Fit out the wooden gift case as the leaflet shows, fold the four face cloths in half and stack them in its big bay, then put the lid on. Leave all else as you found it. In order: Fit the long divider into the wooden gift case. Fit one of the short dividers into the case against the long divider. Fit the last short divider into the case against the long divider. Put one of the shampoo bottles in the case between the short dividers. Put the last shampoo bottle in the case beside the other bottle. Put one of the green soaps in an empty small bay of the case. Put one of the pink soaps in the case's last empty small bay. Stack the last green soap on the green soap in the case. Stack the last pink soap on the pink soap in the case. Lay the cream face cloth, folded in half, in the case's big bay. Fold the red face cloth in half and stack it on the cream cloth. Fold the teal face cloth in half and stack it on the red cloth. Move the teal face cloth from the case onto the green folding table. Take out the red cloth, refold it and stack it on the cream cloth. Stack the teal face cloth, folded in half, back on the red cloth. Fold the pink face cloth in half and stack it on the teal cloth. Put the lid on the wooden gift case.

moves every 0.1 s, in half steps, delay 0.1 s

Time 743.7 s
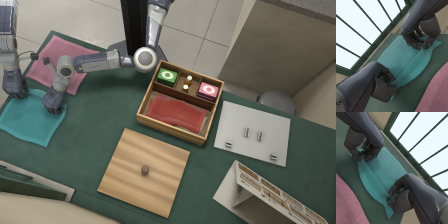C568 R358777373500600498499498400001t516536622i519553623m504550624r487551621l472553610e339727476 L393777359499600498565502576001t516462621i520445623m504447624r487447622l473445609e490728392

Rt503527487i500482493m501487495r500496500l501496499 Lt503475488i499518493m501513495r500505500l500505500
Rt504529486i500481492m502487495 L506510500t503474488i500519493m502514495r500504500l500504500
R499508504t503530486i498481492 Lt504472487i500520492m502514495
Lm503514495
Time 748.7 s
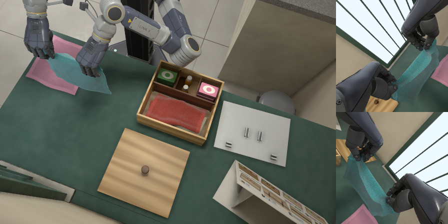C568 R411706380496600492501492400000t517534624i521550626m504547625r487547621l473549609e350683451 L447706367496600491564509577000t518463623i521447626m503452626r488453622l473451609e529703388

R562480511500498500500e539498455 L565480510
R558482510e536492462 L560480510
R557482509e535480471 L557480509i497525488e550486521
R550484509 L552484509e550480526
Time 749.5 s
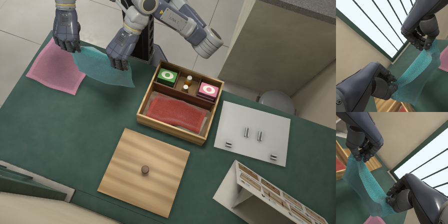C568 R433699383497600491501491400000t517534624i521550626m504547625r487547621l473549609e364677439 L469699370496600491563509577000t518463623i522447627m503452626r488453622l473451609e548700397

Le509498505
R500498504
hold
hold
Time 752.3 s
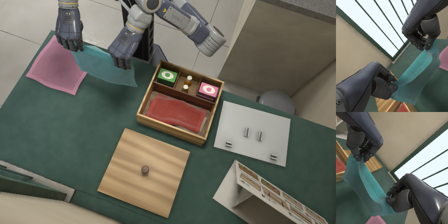C568 R433699383497600491501491400000t517534624i521550626m504547625r487547621l473549609e364677439 L470699370496600491563509577000t518462623i522446627m503452626r488453622l473451609e549699398

Re503512493
Re507530481
Re511538476
hold
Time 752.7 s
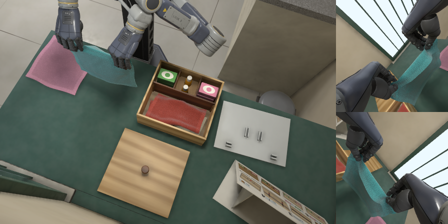C568 R433699383497600491501491400000t517534624i521550626m504547625r487547621l473549609e366682436 L470698370496600491563509577000t518462623i522446627m503452626r488453622l473451609e549699398

hold
hold
hold
B500505500
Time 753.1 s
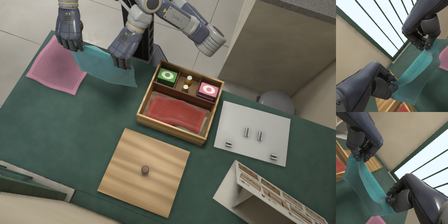C568 R433699383497600491501491400000t517534624i521550626m504547625r487547621l473549609e366682435 L470699370496600491563509577000t518462623i522446627m503452626r488453622l473451609e549699398

B500514500
B500525500
B500535500
B500544501
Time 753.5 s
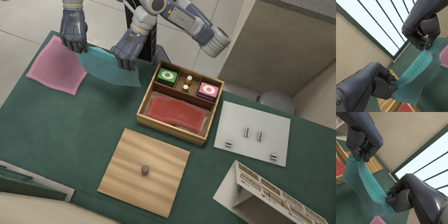C568 R442699380497600491501491400000t517534624i521550626m504547625r487547621l473549609e375682432 L479698367497600491563509577000t518462623i522446627m503452626r488453622l473451609e558699394

B500552501
B500557501
B500560500
B499562501
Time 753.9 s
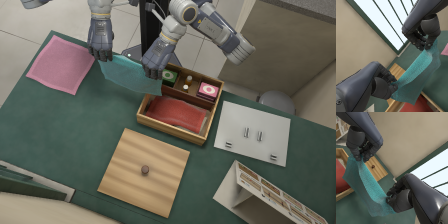C568 R466699372497600491502491400000t517534624i521550626m504547625r487547621l473549609e398682424 L503699359496600491562509578000t518462623i522446627m503452626r488453622l473451609e581699387

B499562501
B500560501
B500556500
B500550500
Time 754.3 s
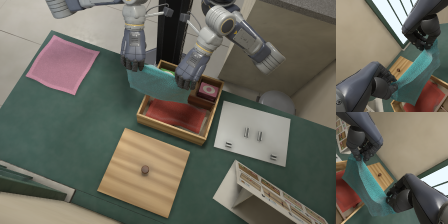C568 R492699364497600491502491400000t517534624i521550626m504547625r487547621l473549609e423682416 L529699351496600491562509578000t518462623i522446627m503452626r488453622l473451609e607699379

B500542501
B500533501
B500522500
B500512500
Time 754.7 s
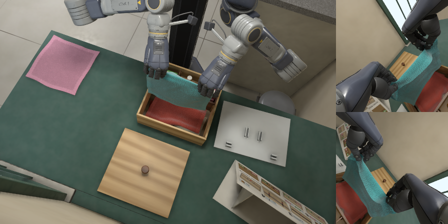C568 R506699359496600491502491400000t517534624i521550626m504547625r487547621l473549609e437682411 L543699346496600491562509578000t518462623i522446627m503452626r488453622l473451609e621699374

hold
hold
hold
hold
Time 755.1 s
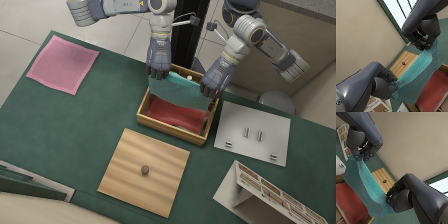C568 R506699359497600491502491400000t517534624i521550626m504547625r487547621l473549609e438682411 L543698346497600491562509578000t518462623i522446627m503452626r488453622l473451609e622699374

hold
hold
hold
hold
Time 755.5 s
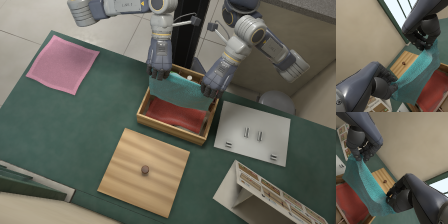C568 R506699359497600491502491400000t517534624i521550626m504547625r487547621l473549609e438682410 L543699346496600491562509578000t518462623i522446627m503452626r488453622l473451609e622699374

hold
hold
E508500
E529502
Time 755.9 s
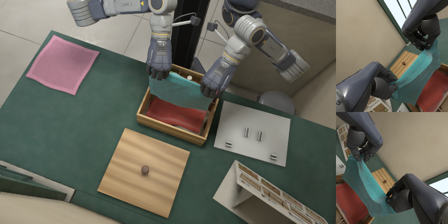C568 R506699359497600491502491400000t517534624i521550626m504547625r487547621l473549609e438682410 L543699346496600491562509578000t518462623i522446627m503452626r488453622l473451609e622699374

E559506
E592509
E620512
E640514
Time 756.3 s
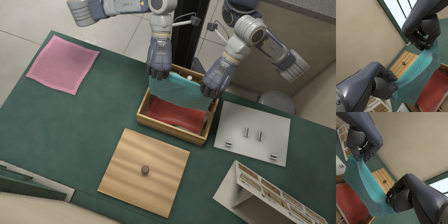C568 R506699359497600491502491400000t517534624i521550626m504547625r487547621l473549609e438682410 L543699346496600491562509578000t518462623i522446627m503452626r488453622l473451609e622699374

E650515
E650515
E639514
E618512
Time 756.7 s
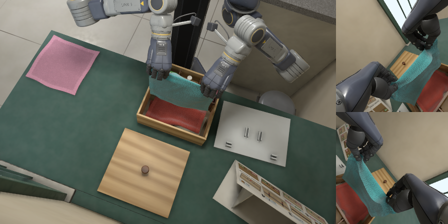C568 R506699359497600491502491400000t517534624i521550626m504547625r487547621l473549609e438682410 L543699346496600491562509578000t518462623i522446627m503452626r488453622l473451609e622699374

E589509
E554506
hold
hold
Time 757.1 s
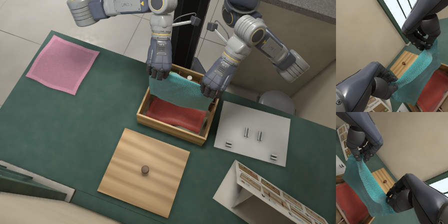C568 R506699359497600491502491400000t517534624i521550626m504547625r487547621l473549609e438682410 L543699346496600491562509578000t518462623i522446627m503452626r488453622l473451609e622699374

hold
hold
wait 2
R502508504502500500500 L500508502
R504518504504502498500 L502516502502502498500
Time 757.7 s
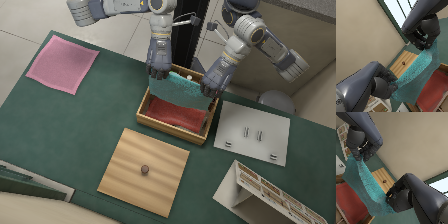C568 R506699359497600491502491400000t517534624i521550626m504547625r487547621l473549609e439682410 L543699346496600491562509578000t518462623i522446627m503452626r488453622l473451609e622700374

R504524504504504498500 L504524502506504497500
R505528507504504498500 L506528503506504497500
R507532509506502497500 L506532505504504498500
R507532511506502497500 L505530509504504498500
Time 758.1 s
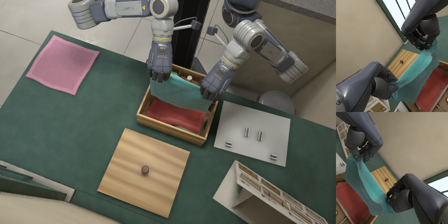C568 R508705360498600495500495400000t517534624i521550626m504547625r487547621l473549609e439686409 L544705346498600495564505577000t518463623i522446627m503452626r488453622l473451609e623704375

R506528515504502498500 L504528515504504496500
R506526519 L506526517504502496500
R506526521502500498500 L506526519
R504524521504502498500e496506502 L506524519502500500500
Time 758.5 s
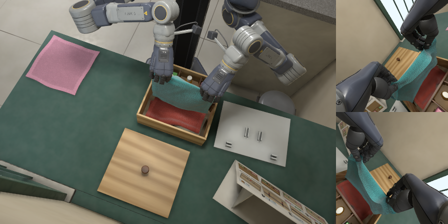C568 R509711363499600498499498400000t517534624i521550626m504547625r487547621l473549609e439689408 L546711349500600498566502575000t518463623i522446627m503452626r488453622l473451609e625709376

R502518516 L504518517502500500500
R503512512 L503512512502500498500
R501508510 L501508508
hold
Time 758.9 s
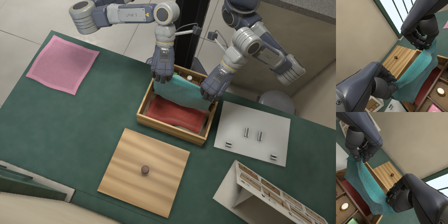C568 R510715365500600499498499400000t517534624i521550626m504547625r487547621l473549609e438690408 L547715351500600500566500575000t518463623i522446627m503452626r488453622l473451609e626711377

L500498502
R500498502
hold
hold
